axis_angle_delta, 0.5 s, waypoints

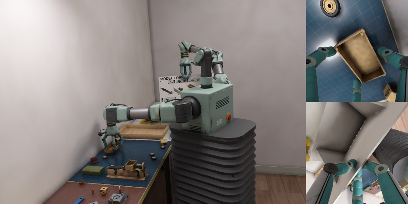R 445 -437 393, -17 20 -97, -63 73 26, 0, tips 0 -8 146, 5 5 146, -5 5 146. L 612 198 30, 0 0 -100, 92 40 0, 94, tips 0 55 147, 47 -27 147, -47 -27 147. Base. Camera -705 1280 704, 64 -73 -23, -76 -64 -8

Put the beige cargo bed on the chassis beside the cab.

right position: 0.0 0.0 0.2; gripper: 2.7; thumb: 0.0 2.3 -1.6; index: -2.7 -1.8 -2.5; middle: 2.6 -1.7 -2.3
left position: 0.0 0.0 -0.2; rotation: -0.01 -0.97 -0.24 0.1; gripper: 8.3; thumb: 0.0 -0.9 0.0; index: -0.7 0.4 0.0; middle: 0.7 0.4 0.0
base: 0.0 0.0 0.0
